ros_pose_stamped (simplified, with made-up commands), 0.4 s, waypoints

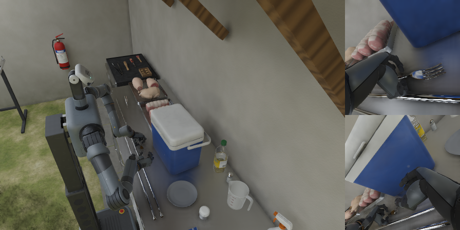R 375 -20 142, 23 95 -22, 92 -28 -27, 35, tips 17 21 123, 26 73 124, 6 73 125, -15 73 121. L 396 232 4, -1 -1 -100, -91 -42 1, 11, tips 18 -27 108, 26 -65 109, 6 -44 75, -13 -40 67. Camera 101 -1167 1363, 30 74 -60, 93 -37 1
right_pose: {position: {x: 0.3747, y: -0.0198, z: 0.1420}, orientation: {x: -0.676, y: -0.392, z: -0.430, w: 0.452}}
right_gripper: {position: 0.0354}
right_thumb: {thumb_x: 0.0170, thumb_y: 0.0207, thumb_z: 0.1234}
right_index: {index_x: 0.0259, index_y: 0.0725, index_z: 0.1245}
right_middle: {middle_x: 0.0056, middle_y: 0.0727, middle_z: 0.1249}
right_ring: {ring_x: -0.0149, ring_y: 0.0732, ring_z: 0.1212}
left_pose: {position: {x: 0.3958, y: 0.2315, z: 0.0043}, orientation: {x: 0.844, y: -0.536, z: 0.000, w: 0.005}}
left_gripper: {position: 0.0114}
left_thumb: {thumb_x: 0.0175, thumb_y: -0.0268, thumb_z: 0.1077}
left_index: {index_x: 0.0256, index_y: -0.0654, index_z: 0.1088}
left_middle: {middle_x: 0.0056, middle_y: -0.0441, middle_z: 0.0749}
left_ring: {ring_x: -0.0131, ring_y: -0.0401, ring_z: 0.0672}

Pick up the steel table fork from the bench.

right_pose: {position: {x: 0.3745, y: -0.0198, z: 0.1418}, orientation: {x: -0.676, y: -0.392, z: -0.430, w: 0.452}}
right_gripper: {position: 0.0355}
right_thumb: {thumb_x: 0.0170, thumb_y: 0.0205, thumb_z: 0.1234}
right_index: {index_x: 0.0258, index_y: 0.0725, index_z: 0.1244}
right_ring: {ring_x: -0.0154, ring_y: 0.0737, ring_z: 0.1212}
left_pose: {position: {x: 0.3960, y: 0.2315, z: -0.0028}, orientation: {x: 0.844, y: -0.537, z: 0.000, w: 0.006}}
left_gripper: {position: 0.0116}
left_thumb: {thumb_x: 0.0174, thumb_y: -0.0268, thumb_z: 0.1076}
left_index: {index_x: 0.0256, index_y: -0.0664, index_z: 0.1092}
left_middle: {middle_x: 0.0056, middle_y: -0.0442, middle_z: 0.0749}
left_ring: {ring_x: -0.0131, ring_y: -0.0404, ring_z: 0.0676}
